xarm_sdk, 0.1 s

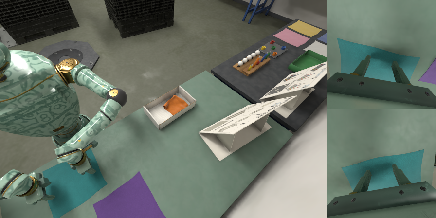R 491 -118 35, 0 0 -100, -100 3 0, 61. L 499 75 36, 0 1 -100, 100 -2 0, 61. Base. Camera 873 252 818, -45 35 -82, 61 79 0
right.set_servo_cartesian([490.6, -117.9, 34.8, 179.9, -0.2, -91.6])
right.set_gripper_position(470)
left.set_servo_cartesian([499.2, 75.4, 35.6, -179.9, -0.4, 88.8])
left.set_gripper_position(469)
base.move(0.0, 0.0, 0.0)

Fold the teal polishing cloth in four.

right.set_servo_cartesian([490.2, -120.6, 20.6, 180.0, -0.2, -91.6])
left.set_servo_cartesian([499.0, 77.4, 21.0, -180.0, -0.4, 88.8])
base.move(0.0, -0.1, 0.0)
